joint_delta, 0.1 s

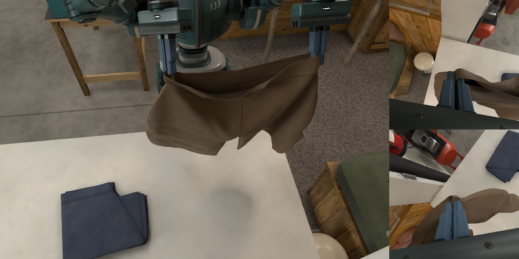R joints 127 22 -81 71 -91 100 89, 544 -115 644, 56 0 -83, -53 -77 -37, 2. L joints 146 33 -115 75 -70 83 37, 550 220 640, 57 2 -82, 0 -100 -2, 3. Torso joints 501. Base. Camera 1025 -118 1086, -57 7 -82, 12 99 0

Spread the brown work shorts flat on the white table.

R463566495666494478598498 L523569463665471444584503 T499 B500500500
